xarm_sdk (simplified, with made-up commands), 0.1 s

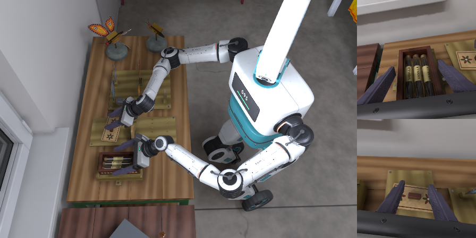R 679 -240 83, 62 -35 -71, -49 -87 0, 57. L 702 -32 84, 76 -27 -59, -34 -94 0, 105. Base. Camera 683 591 1317, -21 -50 -84, -93 37 2
right.set_servo_cartesian([678.6, -240.1, 83.0, 179.8, -45.0, -29.1])
right.set_gripper_position(377)
left.set_servo_cartesian([702.4, -32.4, 84.0, 179.9, -53.9, -19.6])
left.set_gripper_position(695)
base.move(0.0, 0.0, 0.0)

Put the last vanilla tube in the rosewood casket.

right.set_servo_cartesian([678.4, -240.2, 82.1, 179.8, -45.0, -29.0])
left.set_servo_cartesian([699.2, -34.1, 110.8, 179.8, -53.2, -19.6])
